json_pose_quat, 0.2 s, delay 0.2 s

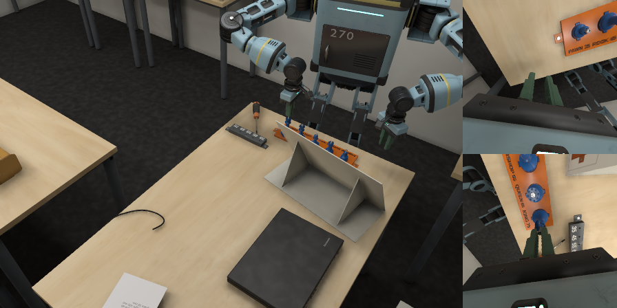R 351 -174 865, 0 0 -100, 97 -22 0, 8. L 403 218 865, 0 0 -100, -71 -71 1, 21. Base. Camera 1688 98 1898, -67 -27 -69, -37 93 0
{"right": {"position": [0.351, -0.174, 0.865], "rotation": [0.000, 0.782, 0.623, 0.002], "gripper": 0.008}, "left": {"position": [0.403, 0.218, 0.865], "rotation": [0.003, 0.924, -0.382, -0.001], "gripper": 0.021}, "base": [0.000, 0.000, 0.000]}

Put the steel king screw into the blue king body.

{"right": {"position": [0.350, -0.174, 0.849], "gripper": 0.000}}
